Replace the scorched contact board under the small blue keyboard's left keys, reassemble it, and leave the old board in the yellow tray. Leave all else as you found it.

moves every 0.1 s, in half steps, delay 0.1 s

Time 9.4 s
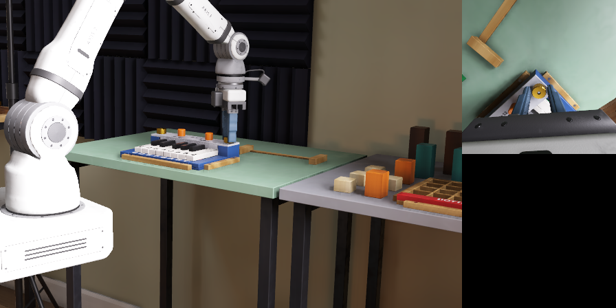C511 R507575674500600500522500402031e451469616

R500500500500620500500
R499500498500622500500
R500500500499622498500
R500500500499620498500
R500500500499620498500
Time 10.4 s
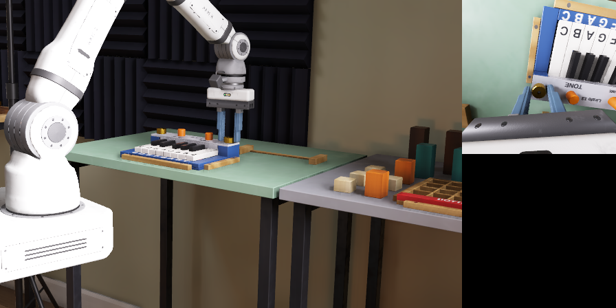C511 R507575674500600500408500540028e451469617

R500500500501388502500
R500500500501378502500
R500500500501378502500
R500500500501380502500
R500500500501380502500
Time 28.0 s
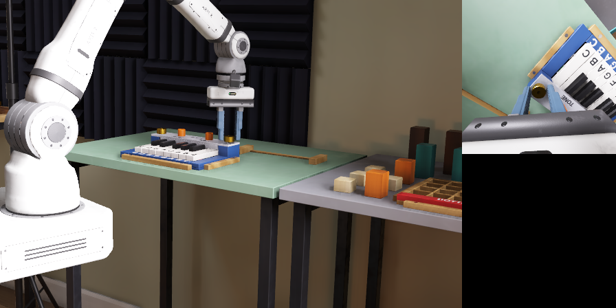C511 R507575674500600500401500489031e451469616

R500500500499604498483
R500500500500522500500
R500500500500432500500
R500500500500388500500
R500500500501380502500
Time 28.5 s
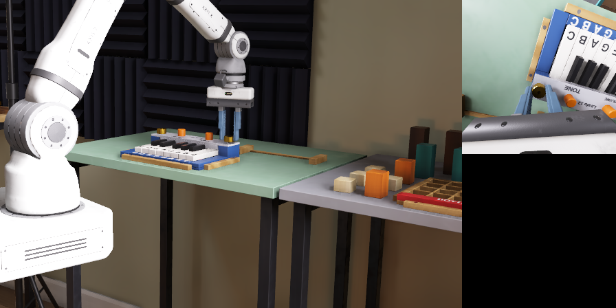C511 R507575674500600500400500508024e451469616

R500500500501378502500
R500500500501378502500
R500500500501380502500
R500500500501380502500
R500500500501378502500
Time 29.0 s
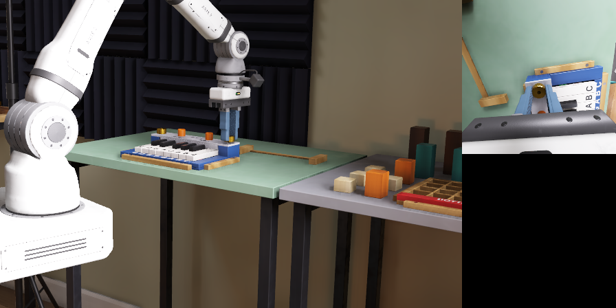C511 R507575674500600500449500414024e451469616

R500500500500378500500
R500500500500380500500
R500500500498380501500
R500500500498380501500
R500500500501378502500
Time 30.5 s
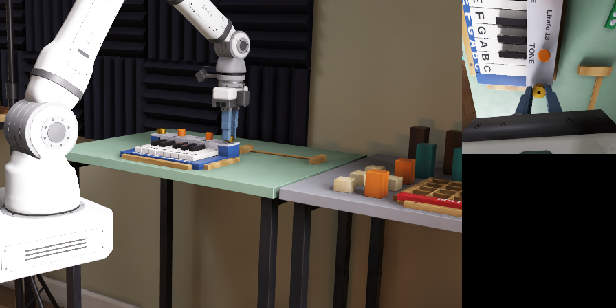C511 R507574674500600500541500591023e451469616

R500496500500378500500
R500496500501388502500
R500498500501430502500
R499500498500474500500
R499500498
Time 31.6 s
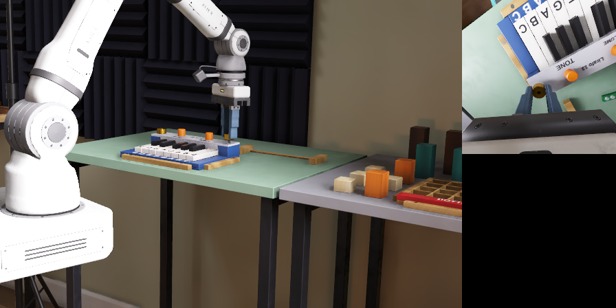C511 R507573674500600500446500584023e451469616

R513478499500524500500
R524484501500548500500
R537496499500570500500
R543506499500584500500
R545516498499588498500
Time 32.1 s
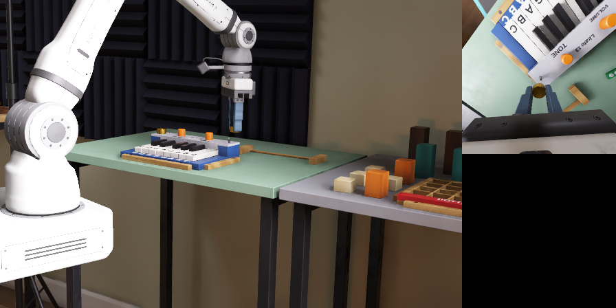C511 R512569674500600500476500597023e452469616

R545520498499588498500
R542524497501584497500
R539528499499578498500
R530528500500560500500
R520526500500540500500
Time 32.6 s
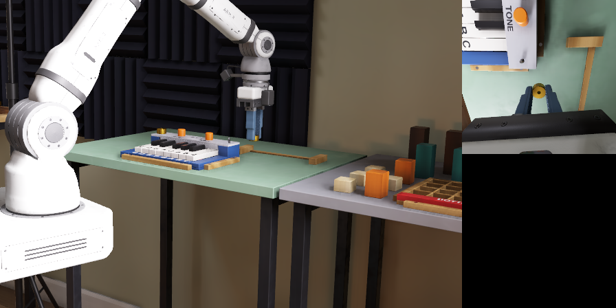C511 R524574673500600500552500586023e460475619

R510514498501522497500
hold
R500498500500500500500
R500498500
hold
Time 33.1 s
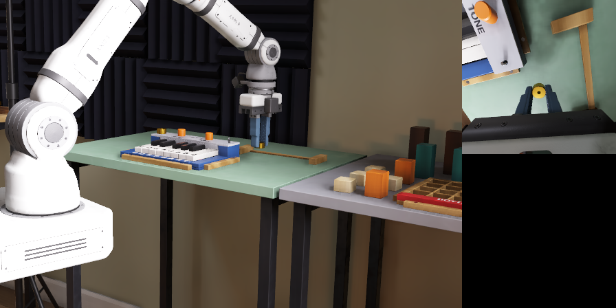C511 R526578673500600500567499574023e463476620

R499502498
R500510500
R498520501
R498528501
R500532500
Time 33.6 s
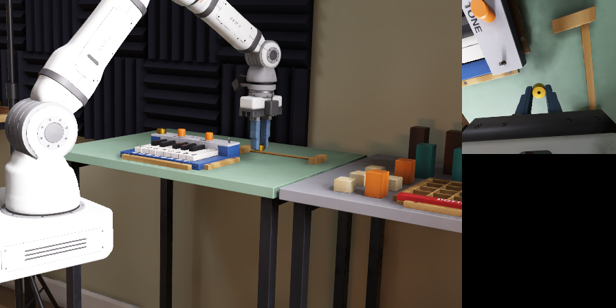C511 R526580673500600500567500574023e464477620

R499528498
R499522498
R500512500
R500506500500500500511
R500502500
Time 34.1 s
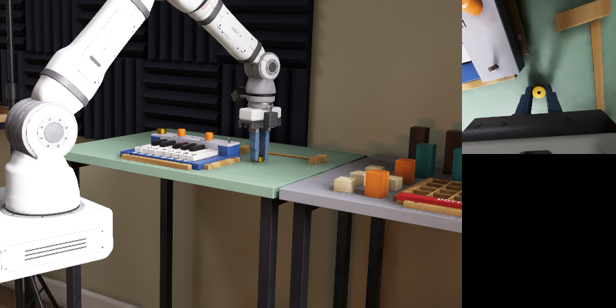C511 R526587673500600500567500574023e466479622

hold
hold
hold
hold
R500490500
R500480500
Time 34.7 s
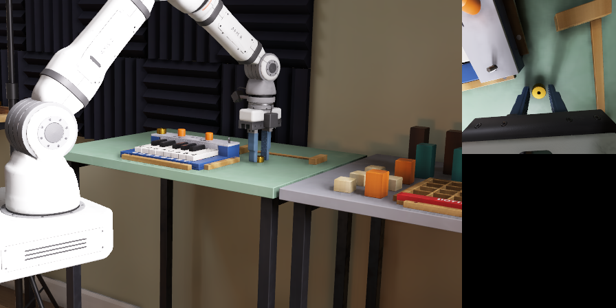C511 R526587673500600500567500574034e466479622

R500466500
R498456501500504500500
R487452506500522500500
R472454512500542500500
R460458519500562500500
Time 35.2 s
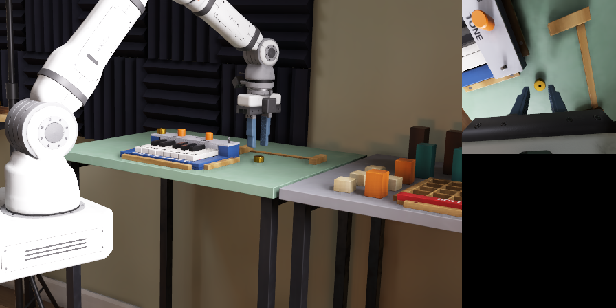C511 R525577674500600500575500566034e463476620

R450466521500578500500
R447472525500588500500
R444476526498590501500
R444478526498590501500
R446482525500592500500
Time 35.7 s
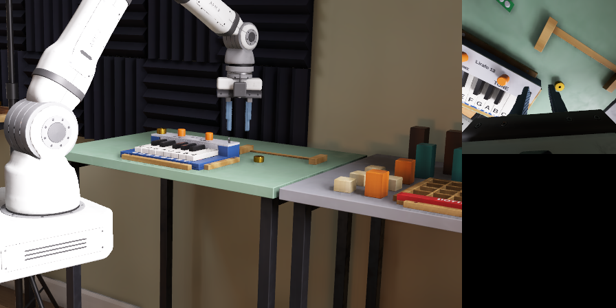C511 R512569680500600500600500505034e454471619

R445482524502592499500
R446484525500592500500
R444486526500592500500
R444490526500592500500
R446488525500592500500
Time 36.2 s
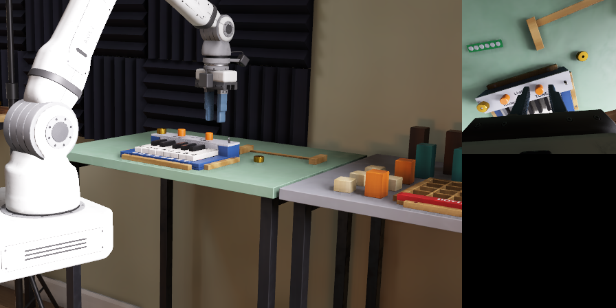C511 R496565687500600500564500423034e446468619

R446488525500592500500
R444492526500592500500
R444494526500592500500
R446494525500592500500
R445494524500592500500
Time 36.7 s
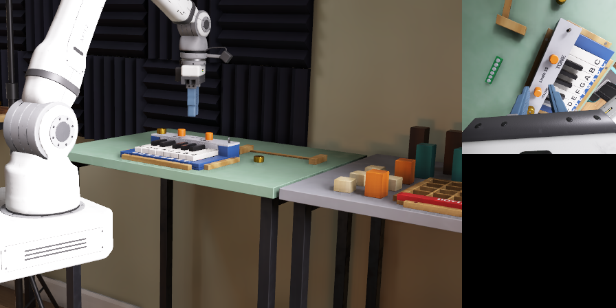C511 R481562695500600500484500401034e439467620

R443498524502592499500
R444500526502592499500
R446504525500590500500
R449508524500584500500
R460512519500568500500
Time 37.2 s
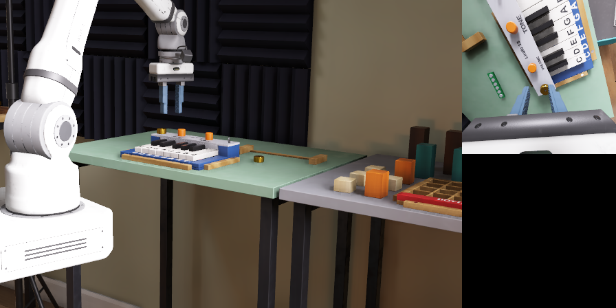C511 R466563701500600500416500446034e434466622

R471514514500548500500
R485508506500526500500
R494502502
hold
hold
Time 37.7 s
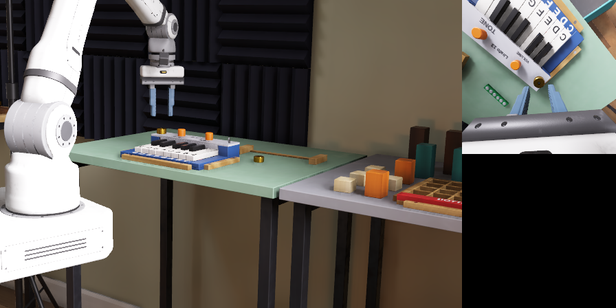C511 R461565704500600500403500474034e432467624

R500514500
R500526500
R500536500
R500540500
R500534500
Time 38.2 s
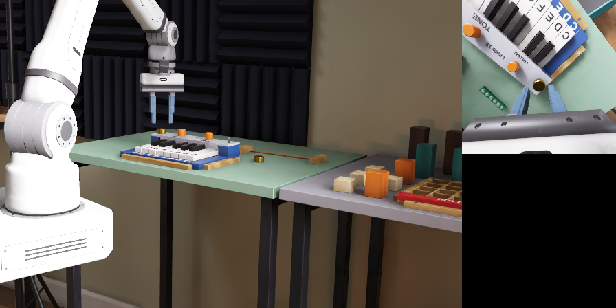C511 R461571704500600500403500474034e433468626

R500526500
R499516498
R500508500
hold
hold
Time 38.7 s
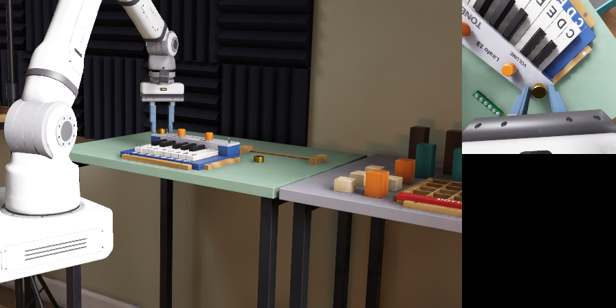C511 R461576704500600500403500474034e434470629

R500498500500500500480
hold
R500500500
hold
hold
hold
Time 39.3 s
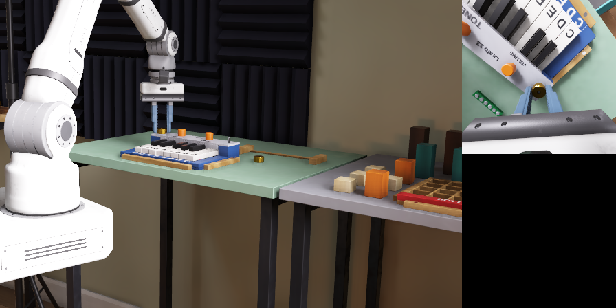C511 R461576704500600500403500474025e434470629

R500500500500454500500
R500500500501408502500
R500500500501388502500
R502500499500388500500
R502500499500386500500
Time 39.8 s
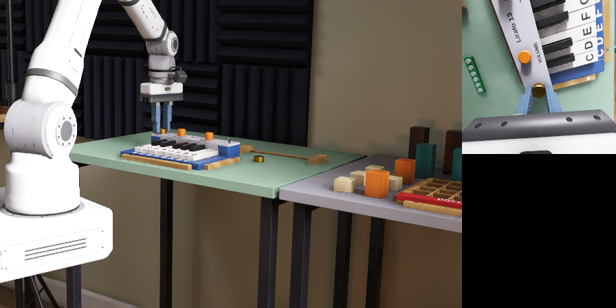C511 R461576704500600500438500421023e434470629

R502500499500386500500
R502500499500386500500
R502500499499388503500
R501500502499388503500
R501500502500388500500
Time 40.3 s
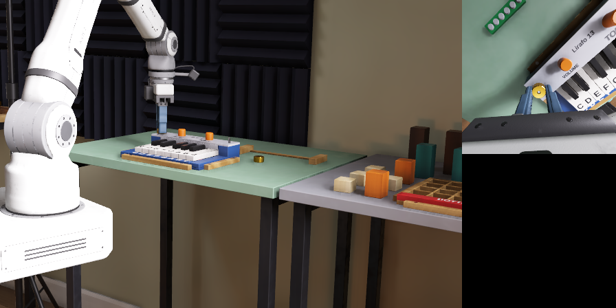C511 R461576704500600500537500407023e433469628

R501500502500386500500
R501500502500386500500
R501500502501388502500
R499500503499388503500
R499500503499386503500
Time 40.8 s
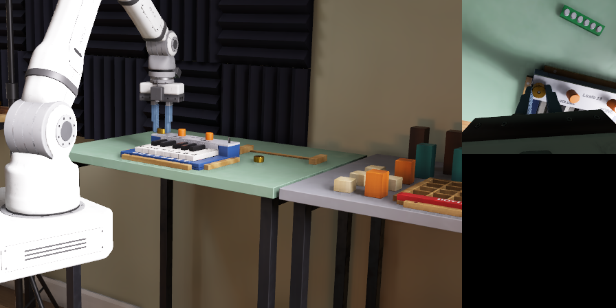C511 R461576703500600500599500486023e433469628

R499500503501386502500
R499500503501388502500
R497500503501388502500
R497500503499386503500
R496500502499386503500
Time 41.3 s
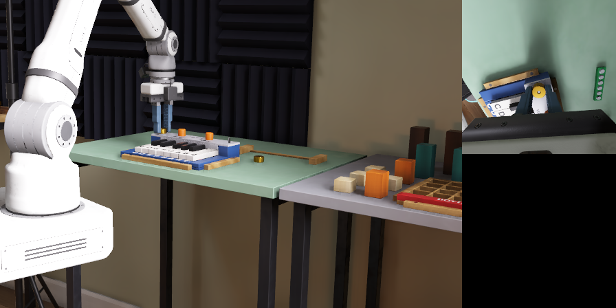C511 R461576704501600500562499579023e433469628

R498500501499388503500
R498500501499388503500
R498500501499386503500
R497500499499386503500
R497500499499388503500
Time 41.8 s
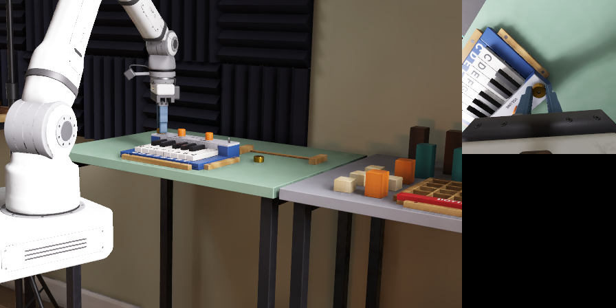C511 R461576704501600501462500593023e433469628

R497500499499396503500
R499500498498434501500
R499500498498474501500
hold
hold
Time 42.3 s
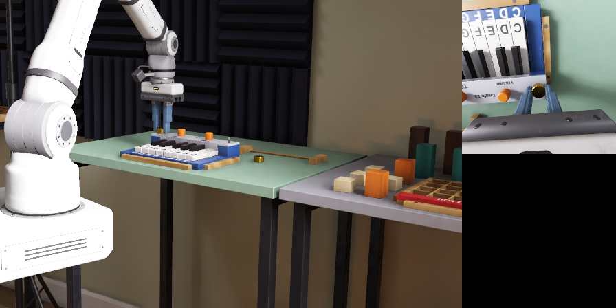C511 R461576704500600501416500554023e433469628

R499500498498504501510
R499500498498512501508
R499500498498550501500
R499500498498592501500
R500500500500614500500
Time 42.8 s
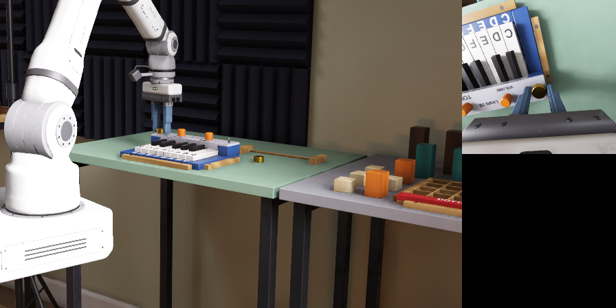C511 R461576704500600500432500574031e433469628

R500500500500620500500
R500498500499622498500
R500498500499622498500
R500500500500620500500
R500500500500620500500
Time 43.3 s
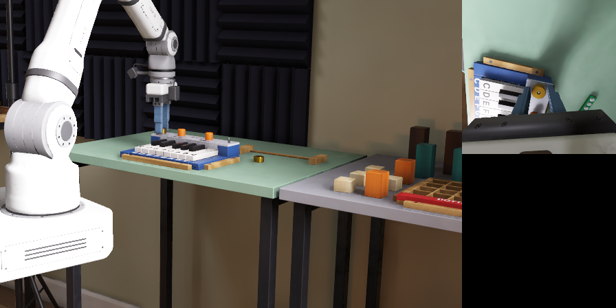C511 R461576704500600500536500593031e433470628

R500500500499620498500
R500500500499620498500
R500500500500622500500
R500500500500622500500
R500500500499620498500
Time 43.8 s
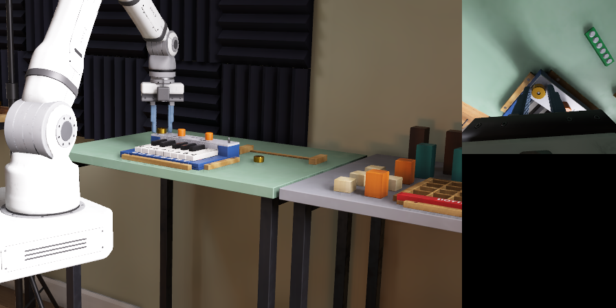C511 R461576704500600500600500508031e434470629

R500500500499620498500
R500498500502620499500
R500498500502620499500
R499500498500622500500
R500500500499622498500
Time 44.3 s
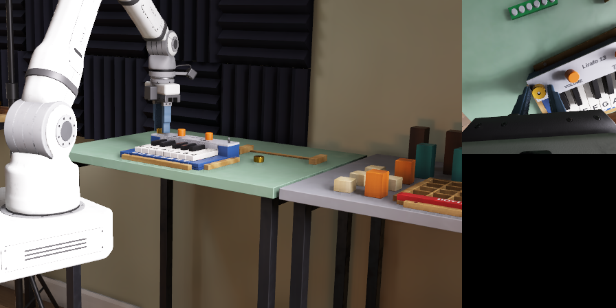C511 R461576704500600500551500414031e434469628

R500500500499620498500
R500500500500620500500
R500500500500620500500
R500498500501620497500
R498498501501622497500
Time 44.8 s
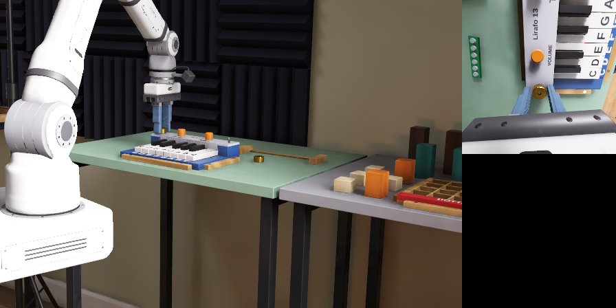C511 R461576704500600500445500417031e434470629

R500500500500622500500
R502500499500620500500
R500500500500604500483
R497498499500522500500
R500500500500432500500
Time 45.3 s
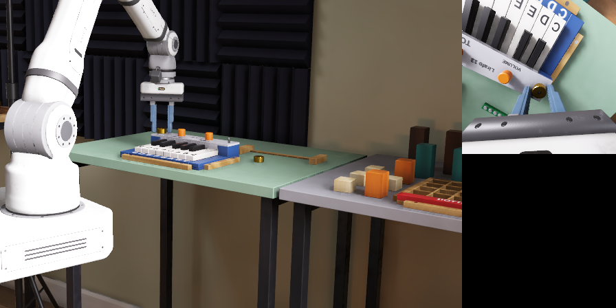C511 R461576704499600500400499501031e434470629

R500500500500388500500
R500500500500380500500
R500500500501378502500
R500500500501378502500
R500500500501380502500
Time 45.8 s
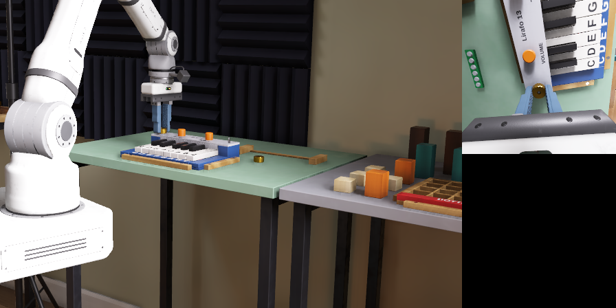C511 R461576704500600500448500415023e433470628

R500500500501380502500
R500500500499380503500
R500500500499378503500
R500500500499378503500
R500500500500380500500
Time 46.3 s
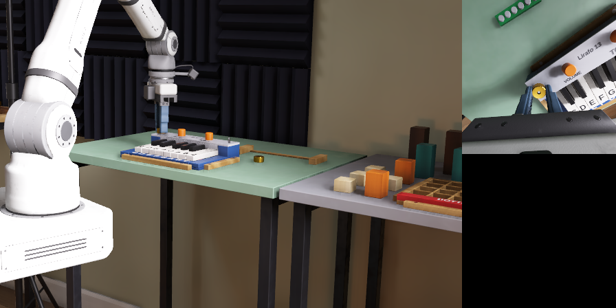C511 R461576704500600500554500416023e433469628

R501500502500380500500
R501500502499378503500
R500500500499378503500
R500500500501380502500
R500500500501380502500
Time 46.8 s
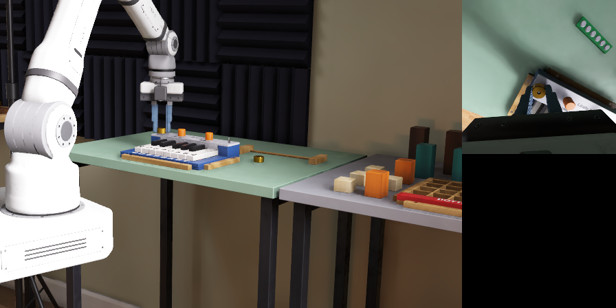C511 R461575704500600500599500512023e434469628

R500500500501380502500
R500500500501378502500
R500500500499378503500
R500500500499380503500
R500500500499380503500
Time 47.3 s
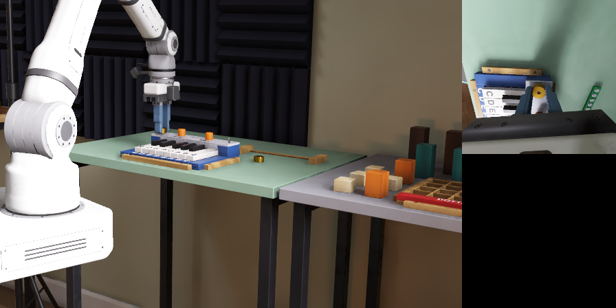C511 R461575704500600500533500595023e433469628

R500500500498378501500
R500500500498378501500
R500500500498380501500
R500500500498388501510
R500500500498428501508
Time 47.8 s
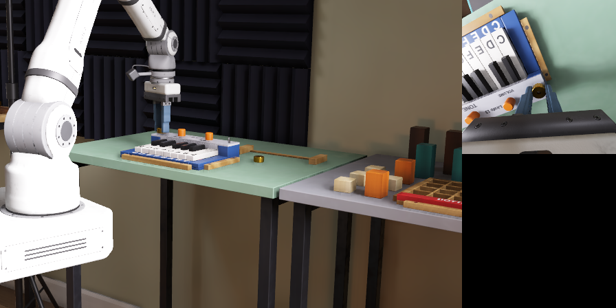C511 R461575704500600501430500571023e433469628

hold
R499500498498496501500
hold
hold
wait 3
R500500500500550500500
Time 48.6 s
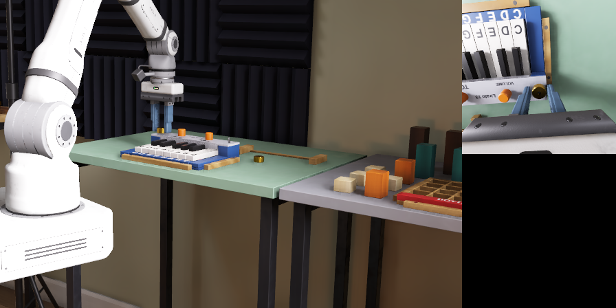C511 R461575704500600500416500554031e434470628

R500500500502600499500
R500500500501618497500
R500498500499620498500
R500500500500622500500
R500500500500622500500
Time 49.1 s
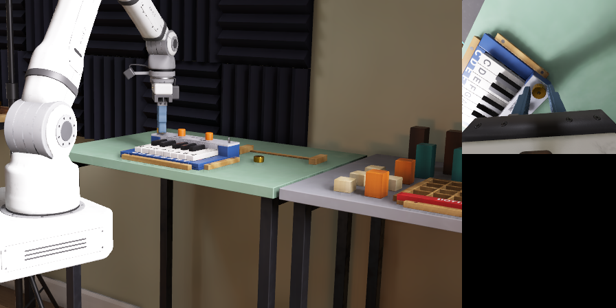C511 R461575704500600500492500600031e433469628

R500500500500620500500
R500500500499620498500
R500500500499620498500
R500498500500620500500
R500498500500622500500
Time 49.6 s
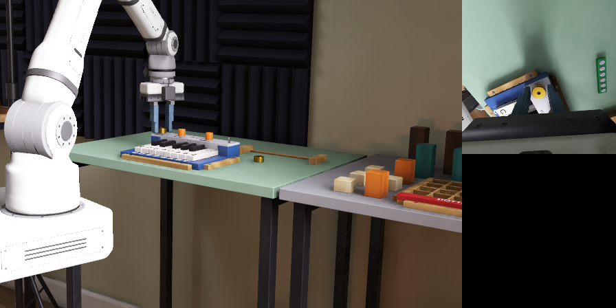C511 R461576704500600500586500551031e434470628

R500500500499622498500
R498500501499620498500
R500500500502620499500
R500500500502620499500
R499500498500620500500
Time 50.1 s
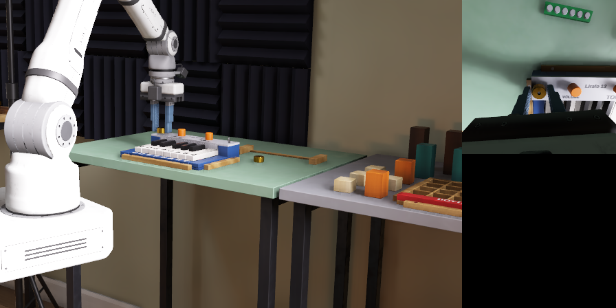C511 R461575704500600501583500444031e433469628

R500500500500622500500
R502498499499622498500
R500498500499620498500
R498500501500620500500
R500500500500620500500
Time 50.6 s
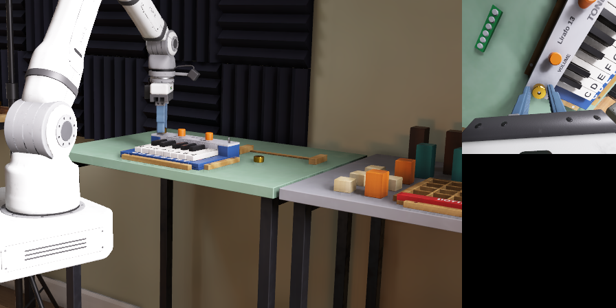C511 R461575704500600500486500401031e433470628

R502500499500622500500
R500500500501622497500
R499500498501620497500
R497498499499620498500
R500498500500604500483
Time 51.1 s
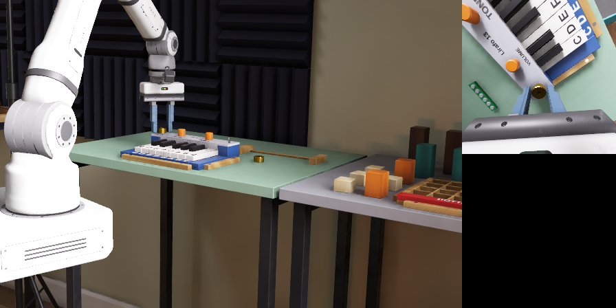C511 R461576704500600500405500470031e433469628

R501500502500522500500
R500500500500432500500
R500500500500388500500
R500500500501380502500
R500500500501378502500
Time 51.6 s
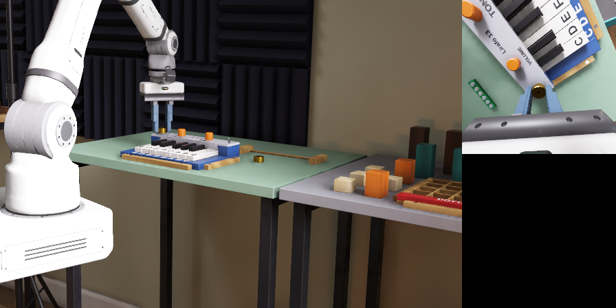C511 R461575704500600500416500446024e433470628

R500500500501378502500
R500500500498380501500
R500500500498380501500
R500500500499378503500
R500500500499378503500
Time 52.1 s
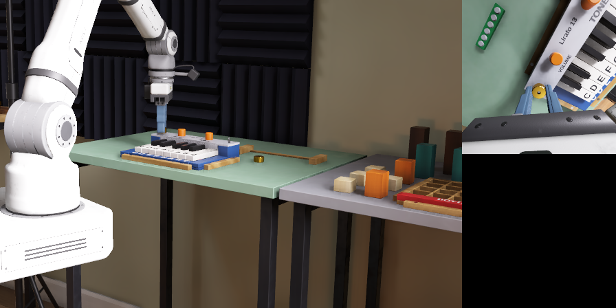C511 R461575704500600500512500401024e433469628

R500500500500380500500
R500500500500380500500
R500500500500378500500
R500500500500378500500
R500500500498380501500
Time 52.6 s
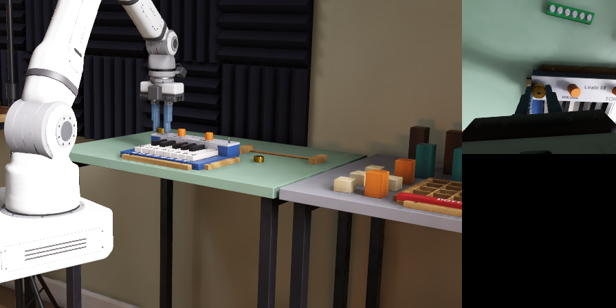C511 R461575704500600500595500468023e433469628

R500500500498380501500
R500500500499378503500
R500500500499378503500
R500500500501380502500
R500500500499380503500
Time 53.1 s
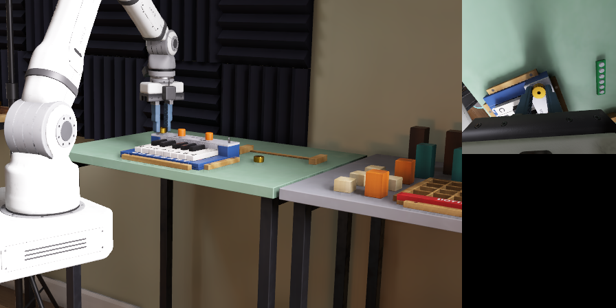C511 R461575704500600500570500571023e433469628

R500500500498380501500
R500500500499378503500
R500500500499378503500
R500500500498380501500
R500500500498380501500
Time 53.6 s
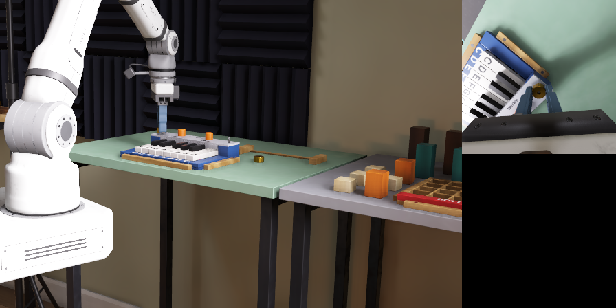C511 R461575704500600500467500594023e433469628

R500500500498388501510
R500500500498428501508
hold
R500500500500496500500
hold
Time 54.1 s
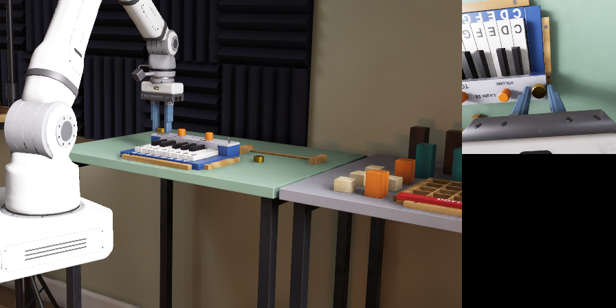C511 R461575704500600500416500555031e433470628

hold
R499500498500550500500
R499500498500600500500
R500498500500620500500
R500498500500620500500
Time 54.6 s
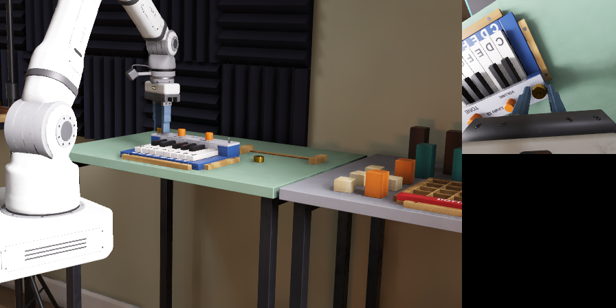C511 R461575704500600500450500587031e433469628

R500500500499620498500
R500500500499620498500
R500500500500620500500
R500500500500622500500
R500500500499622498500
